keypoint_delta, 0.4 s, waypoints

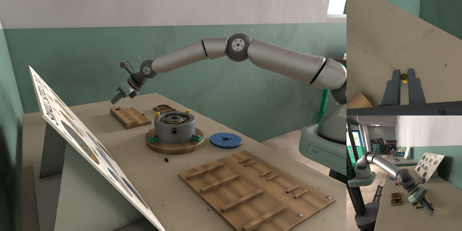R -267 308 1047, -74 64 18, 24 0 97, 10. Camera 348, -1 35 94, 100 2 0

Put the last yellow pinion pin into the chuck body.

R520451474502502502496501484
